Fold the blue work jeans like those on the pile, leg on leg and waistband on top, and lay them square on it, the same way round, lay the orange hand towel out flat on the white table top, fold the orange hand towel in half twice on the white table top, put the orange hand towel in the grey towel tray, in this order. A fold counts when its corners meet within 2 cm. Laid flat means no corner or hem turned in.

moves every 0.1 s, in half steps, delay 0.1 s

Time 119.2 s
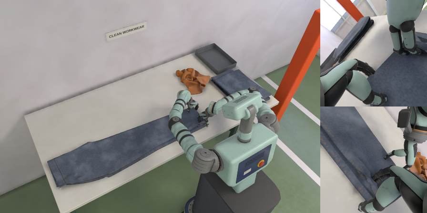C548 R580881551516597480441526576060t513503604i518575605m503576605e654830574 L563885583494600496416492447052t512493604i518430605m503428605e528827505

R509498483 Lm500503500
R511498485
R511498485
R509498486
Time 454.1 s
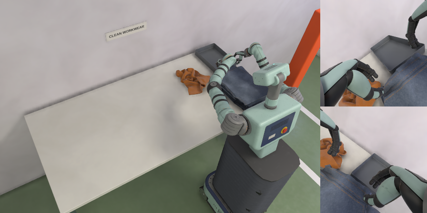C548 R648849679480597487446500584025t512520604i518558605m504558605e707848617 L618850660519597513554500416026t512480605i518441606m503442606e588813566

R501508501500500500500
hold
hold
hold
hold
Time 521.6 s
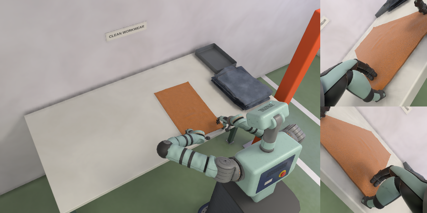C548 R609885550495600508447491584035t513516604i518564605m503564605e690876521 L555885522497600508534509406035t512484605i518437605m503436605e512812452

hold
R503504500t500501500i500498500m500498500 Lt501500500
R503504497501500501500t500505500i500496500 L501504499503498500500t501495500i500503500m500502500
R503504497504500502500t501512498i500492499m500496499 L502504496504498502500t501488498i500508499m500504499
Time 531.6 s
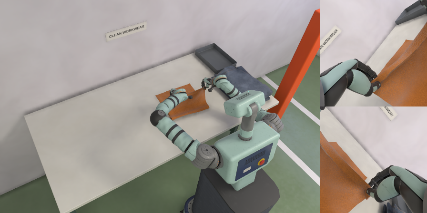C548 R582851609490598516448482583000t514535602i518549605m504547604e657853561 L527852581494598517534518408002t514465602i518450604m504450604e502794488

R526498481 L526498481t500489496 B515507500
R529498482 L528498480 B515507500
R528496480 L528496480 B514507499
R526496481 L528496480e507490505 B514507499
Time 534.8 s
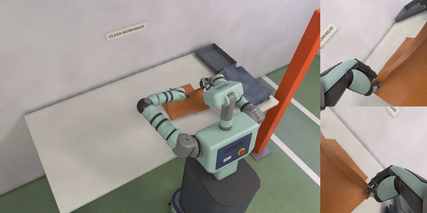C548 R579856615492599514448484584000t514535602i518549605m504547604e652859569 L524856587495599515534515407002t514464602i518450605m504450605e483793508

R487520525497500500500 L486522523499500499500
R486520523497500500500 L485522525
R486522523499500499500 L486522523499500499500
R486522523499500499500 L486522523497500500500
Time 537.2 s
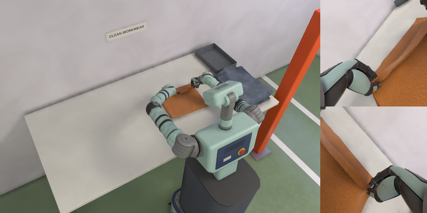C548 R568878638497600505447494584000t514535602i518549605m504547604e639857573 L513878610498600506535506406002t514465602i518450605m503450605e495811519

hold
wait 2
R494496497499500499500 L494498497
R489496499 L489498497
R484498501 L485498498497500500500
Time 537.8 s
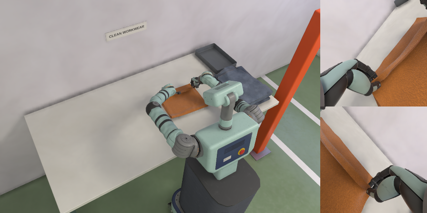C548 R568878637497600505447494585000t514535602i518549605m504547604e638856573 L512878610498600506535506406002t514465602i518450605m503450605e495811519

R480498502499500499500 L480498499497498500500
R479500503 L480500502499498499500
R478502506499500499500 L480502505496498498500
R483504508497500497500 L483504508
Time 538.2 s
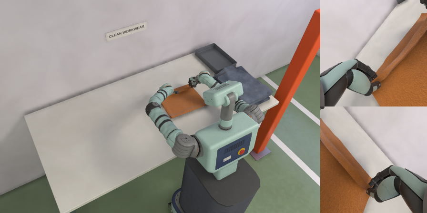C548 R563879639498600504447496585000t514535602i518549605m504547604e634855574 L509879610499600504536504407002t514465602i518450605m503450605e495812519

R488504511497500497500t501513495 L487504509497498500500
R492506512496500498500 L491506511496498498500
R494506511496500498500 L494508508
R495506507 L497508506499498499500
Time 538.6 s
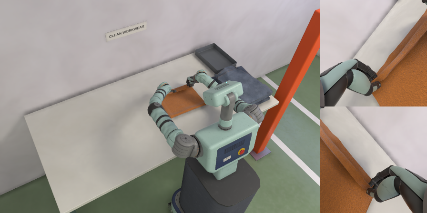C548 R560881641500600501447499585000t514535603i518549605m504547604e629852575 L505881613500600500537500407002t514465602i518450605m503450605e498815520

R497504503 L497504503
R500502500500500500500 L499500499
hold
hold
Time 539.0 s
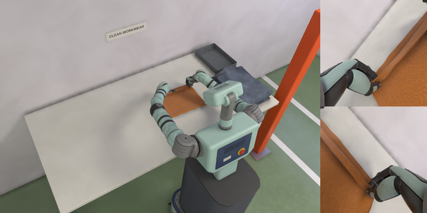C548 R560882643500600499447501585000t514535603i518549605m504547604e627851576 L505883614501600499538499407002t514465602i518450605m503450605e501817522

R499496499t501511495i499489496 L500496500
R497496503503500500500t500509497i499490497m500497499 L499494501501500501500t500489495
R497496503t500506498i499493498m500498499 L497494503t500493498i500508498m500503499
R497494503503500503500t499498500i500499499m500502500 L497496503504500502500t499503501i500501500m500499500
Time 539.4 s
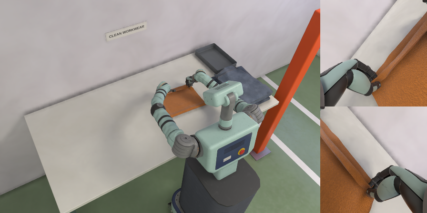C548 R559882643500600500447500585000t514535603i518549605m504547604e627851576 L504882615500600500538500407002t514465602i518450605m503450605e502818522

R497494503t499491501i500504500m500506500 L497496500t499510502i500497501m500496501
R497494503503500500500t499492501i500502500m500504500 L497494500503500500500i500497500
R497494503504500502500t499487502i500508501m500508501 L499494501504500502500t499512501i500493500m500494500
R497494503t500494501i500503500m500503501 L499494501t499504501i500498500m500498500
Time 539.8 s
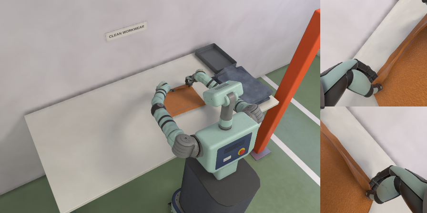C548 R559882645499600502447498585010t513529604i518551605m504551605e627851576 L504882616500600502538502407012t513472604i518448605m503447605e503818522

R497494503504500502500t500493500i500507500m500507500 L499494501503500500500t500506500i500494500m500494500
R496494501t500499500i500501500m500501500 L499494501504500502500t500502500i500498500m500498500
R497494500501500501500t500494500i500506500m500506500 L499494501t500506500i500494500m500494500
R499494501503500503500t500498500i500502500m500502500 L499494501503500500500t500502500i500498500m500499500
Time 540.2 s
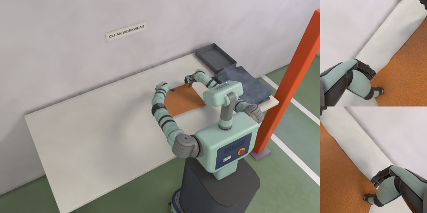C548 R558882646498600504447496584023t512521604i518557605m504557605e626850576 L503882618499600504538505408024t513479605i518443605m503442605e503818523

R498494504t500493500i500507500m500507500 L500496500503500500500t500506500i500494500m500494500
R497494503503500500500t500499500i500501500m500501500 L497494500504500502500t500501500i500499500m500499500
R496494501504500502500t500494500i500506500m500506500 L497494500t500506500i500494500m500493500
R496494501t500498500i500501500m500501500 L497494500503500503500t500502500i500499500m500498500
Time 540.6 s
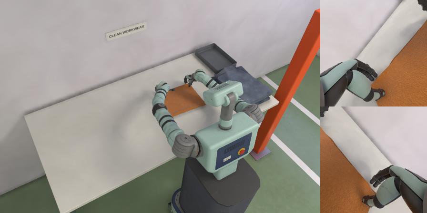C548 R557881647497600506447494584033t512516605i518562605m504562605e626850576 L503881619498600506538507408033t513483605i518438605m503438605e504819523

R497494503503500503500t501493500i500507500m500507500 L499494501504500502500t500507500i500493500m500493500
R499494501t501494500i500506500m500506500 L500494500t500506500i500494500m500495500
R500496500 L500496497m500495500
Rt500497500
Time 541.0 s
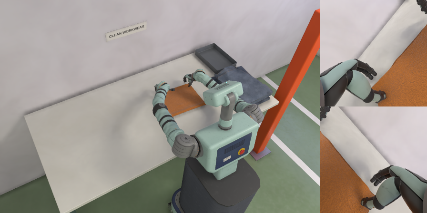C548 R556881648495600508447491584044t513511605i518568606m504568605e626850577 L502881621497600508538509408044t512489605i518432605m503432605e505819523

hold
hold
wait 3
L502494493
hold
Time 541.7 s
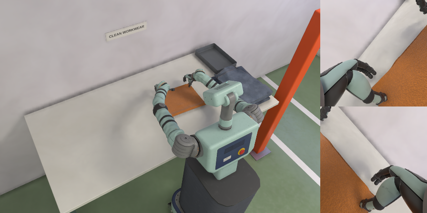C548 R556881649495600508447491584049t513508605i518570605m504570605e626850577 L502881621497600508538509408049t512491605i518430605m503430605e505819523

hold
hold
R500490497504496499500 L505488490501504501500
R500482497506492497500t500501500 L508480485500508503500m500501500
R500474497506486497500 L512470481498512504500
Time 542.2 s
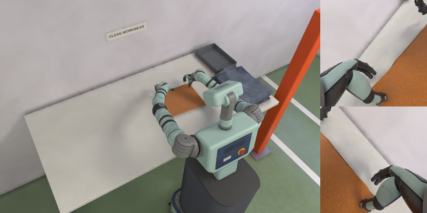C548 R556880649495600509446490583049t513508605i518570605m504570605e626850577 L503880620497600509536509407049t512491605i518430605m503430605e504818523

R499468496509482498500 L518464475498518504500i500501500
R502470496510478496500i500499500m500499500 L527464470498522504500
R503474497510474496500i500500499m499500500 L534466469497524506500t500499500e475468487
R500480497510472496500i500499500m500499500 L540474467497526506500e482472492
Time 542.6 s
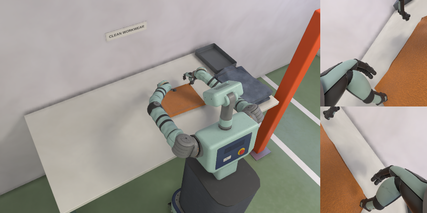C548 R556875649497599514435487575048t513509605i518570605m504570605e628848578 L507874616494599509524510403048t512491605i518430605m503430605e496812519

R503488497512474495500 L544484465497528508500t501500500
R503492494510474496500t500501500 L551488464497530508500t500499500m500501500
R505494493510474496500t500500499 L558488463497530508500t501500500
R506492495510474496500t500505500i500497500m500498500 L563488465497528508500t500496500i500503500m500502500
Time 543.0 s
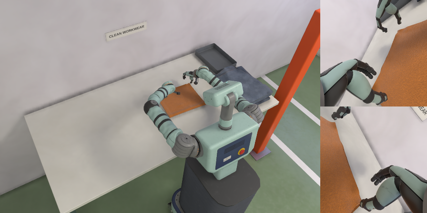C548 R557872649496598522420484558047t513509605i518569605m504569605e631847579 L517870609490599508502509400048t513491605i518431605m503431605e492806517

R506494495510474496500t500501500i500499500m500499500 L567492466497528508500t500499500i500501500m500501500
R506494495510474496500 L568492468497530508500
R504494496510474496500 L568492471497530508500
R503496494512474495500 L569494475497528508500
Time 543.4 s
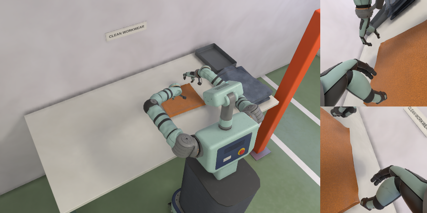C548 R558872648494596529410482539044t513511604i518568605m504568605e635847579 L531868602484598510480506402045t513489605i518432605m503432605e492803517

R505496493512474495500m500499500 L568496479497528508500t500499500i500501500e528488515
R504496496510474496500 L562496485497528508500e529492517
R503496497509474498500 L559496490497528508500e529500517
R503498497510474499500 L557500494498530507500e533504519
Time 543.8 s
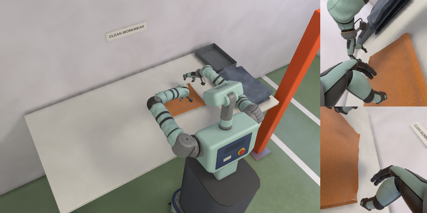C548 R559871648491593535403483519044t513511604i518568605m504568605e636846580 L545868598480597511458502409044t513489605i518433605m503432605e497801520

R503500497510474502500t500501500 L555502498501530507500m500501500e530510516
R503502497508474503500i500499500 L557504500504528507500e535514517
R503506497510476502500 L557510500504528507500
R503506497510474502500 L558512504501530507500
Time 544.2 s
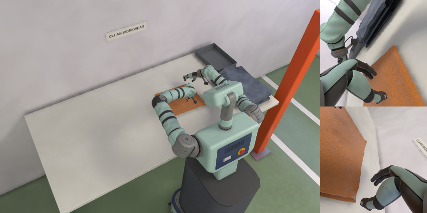C548 R559872648482590539402482497044t513511604i518568605m504567605e637846580 L558869598477596516439499421043t513489605i518433605m503433605e505802524

R503510497510474502500 L558516507501530507500
R501512499510474502500 L558518510504528507500
R501512499507476502500 L557520513504528507500
R500510497507478502500 L550518514503526506500
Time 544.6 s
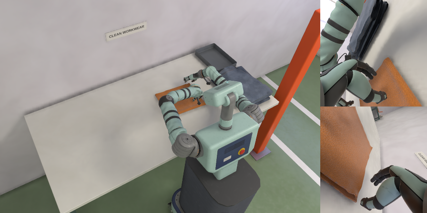C548 R559875649473587541405481476043t513512604i518567605m504567605e635846579 L572873601475594523423495437043t513489605i518433605m503433605e515807528

R500508497508482500500 L542516511503522506500
R500506497506486500500 L532512509503516503500
R500504497503490500500 L521508505501510501500
L510502502501506501500
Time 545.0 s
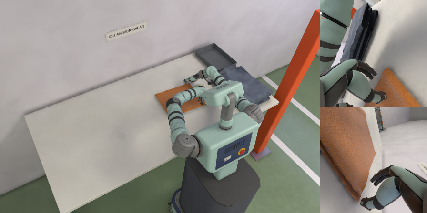C548 R559878649465584541409481462043t513512604i518567605m504567605e632845580 L582877605476593528413492451043t513489605i518433605m503433605e525814529

hold
hold
hold
hold
hold
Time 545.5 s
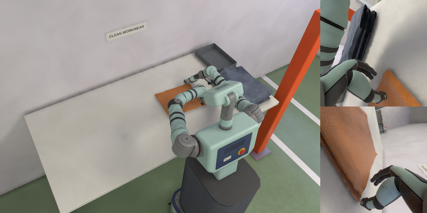C548 R559878649465584541410482460043t513512604i518567605m504567605e631845580 L583878605476593529412492453043t513489605i518433605m503433605e527815529

L497496497
hold
L497496497
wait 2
R500502494 L500504497
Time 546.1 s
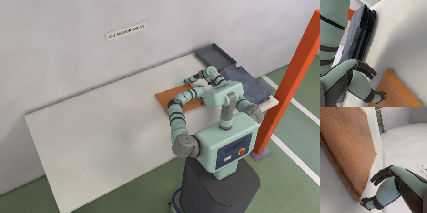C548 R559878649465584541410482460043t513512604i518567605m504567605e631845580 L582878606476593529412492453043t513489605i518433605m503433605e526815529

R502508493 L502510496
R503510494 L500512494
R500510494 L499512496
R500510494 L500510497
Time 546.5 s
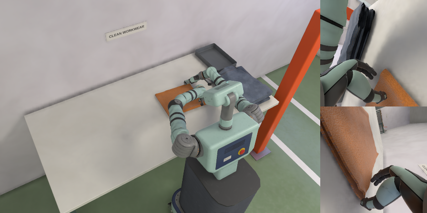C548 R560881649465584541410482460043t513512604i518567605m504567605e631846579 L583881606476593529412492453043t513489605i518433605m503433605e527817529

R502510493 L502510496
R502510493 L502512496
R502508493 L500510494
R500504494 L499504496
